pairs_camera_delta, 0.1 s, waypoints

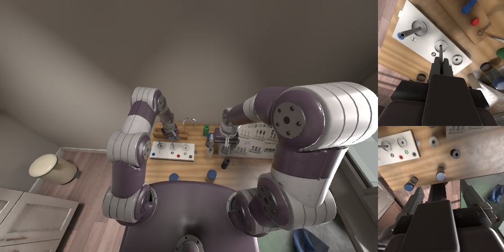R 156 99 642, 0 59 81, 100 5 -4, 94. L -117 88 896, 0 59 81, 90 -36 26, 10. Base. Camera 938, 0 -59 -81

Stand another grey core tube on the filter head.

R: position x=-1 y=+0 z=-1 | L: position x=-2 y=+5 z=+11 rotation rx=+0.1 ry=-0.1 rz=-0.3 grip=-10 | base forward=+0 left=+0 turn_left=+0.0
